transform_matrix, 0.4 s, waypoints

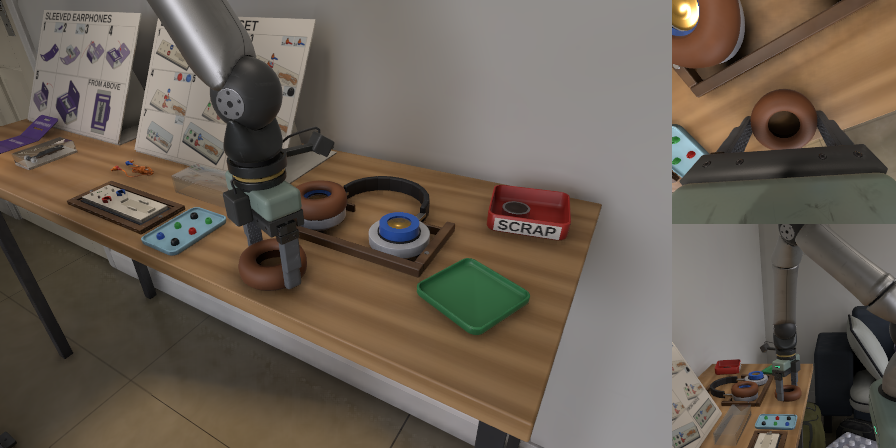R 388 -258 18, 0 0 -100, -37 -93 0, 89. Camera 29 -608 374, 70 48 -53, 53 -84 -6
matrix: 0.930 -0.368 0.001 0.388 -0.368 -0.930 0.001 -0.258 0.000 -0.002 -1.000 0.018; gripper: 0.089

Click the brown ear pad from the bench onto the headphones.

matrix: 0.930 -0.367 0.001 0.388 -0.367 -0.930 0.002 -0.258 0.001 -0.002 -1.000 0.036; gripper: 0.079
